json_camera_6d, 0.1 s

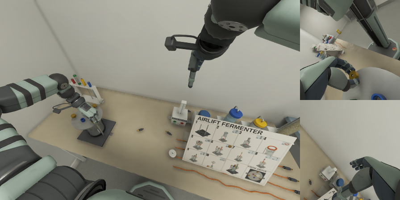R 135 -81 355, 0 68 73, 27 -70 66, 81, tips 13 -10 103, 18 89 104, 3 90 105, -11 90 102. L -314 116 601, 0 68 73, -91 -30 28, 18, tips 14 -23 104, 20 -54 105, 5 -55 105, -8 -36 47. Base. Camera 717, 0 -68 -73
{"right": {"position": [0.135, -0.081, 0.355], "rotation": [-0.961, -0.201, 0.188, 0.275, -0.702, 0.657], "gripper": 0.081, "thumb": [0.013, -0.010, 0.103], "index": [0.018, 0.089, 0.104], "middle": [0.003, 0.090, 0.105], "ring": [-0.011, 0.090, 0.102]}, "left": {"position": [-0.314, 0.116, 0.601], "rotation": [-0.412, 0.667, -0.621, -0.911, -0.303, 0.279], "gripper": 0.018, "thumb": [0.014, -0.023, 0.104], "index": [0.020, -0.054, 0.105], "middle": [0.005, -0.055, 0.105], "ring": [-0.008, -0.036, 0.047]}, "base": [0.000, 0.000, 0.000]}

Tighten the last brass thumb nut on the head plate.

{"right": {"position": [0.135, -0.081, 0.355], "rotation": [-0.962, -0.201, 0.188, 0.275, -0.702, 0.658], "gripper": 0.081, "thumb": [0.013, -0.010, 0.103], "index": [0.018, 0.089, 0.104], "middle": [0.003, 0.090, 0.105], "ring": [-0.011, 0.090, 0.102]}, "left": {"position": [-0.314, 0.116, 0.602], "rotation": [-0.512, 0.630, -0.584, -0.859, -0.375, 0.347], "gripper": 0.004, "thumb": [0.012, -0.028, 0.103], "index": [0.019, -0.052, 0.105], "middle": [0.005, -0.053, 0.104], "ring": [-0.008, -0.037, 0.047]}, "base": [0.000, 0.000, 0.000]}
